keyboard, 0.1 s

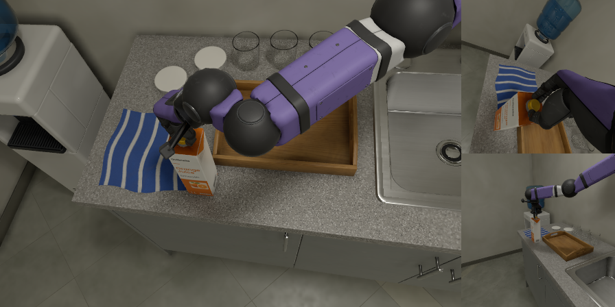R -166 574 356, -1 100 0, -73 -1 68, 23, tips 15 27 122, 24 64 123, 6 65 123, -8 29 64, -17 31 56. Base. Camera 1727, -10 88 47, 99 11 0

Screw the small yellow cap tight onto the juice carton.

> r6 q2 j1 z5 thumb 0 -1 0 index 0 2 0 middle 0 2 0
